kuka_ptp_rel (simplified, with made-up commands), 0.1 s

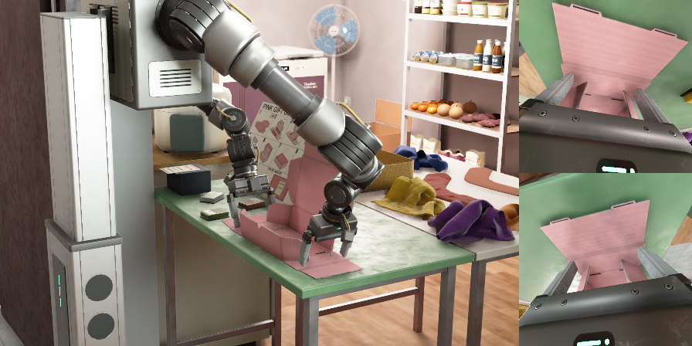R joints 42 33 -78 85 -51 -18 32, 437 -152 28, 2 39 -92, -100 0 -2, 110. L joints 48 38 -90 83 -43 -9 31, 442 204 22, 1 -40 -92, 100 -1 2, 110. Torso joints 889. Base. Camera -597 -1702 707, 47 85 -24, 88 -48 0

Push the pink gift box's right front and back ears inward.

R: PTP_REL {A1 0.05, A2 -0.93, A3 -0.04, A4 -0.63, A5 -0.03, A6 -0.27, A7 0.16}
L: PTP_REL {A1 -0.16, A2 -0.33, A3 -0.06, A4 -0.75, A5 0.19, A6 0.24, A7 -0.34}
